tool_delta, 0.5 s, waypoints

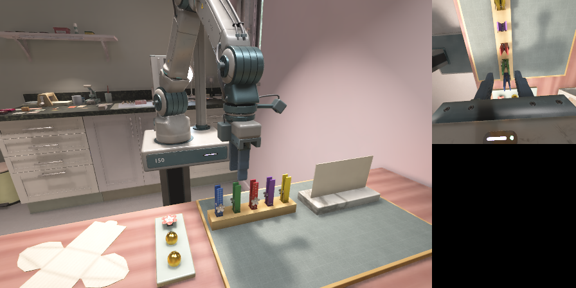R 48 216 431, 0 100 1, 29 1 -96, 40. Base. Camera 363, 0 33 94, 100 1 0

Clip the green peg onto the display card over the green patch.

R494504525500500500500 B501500500
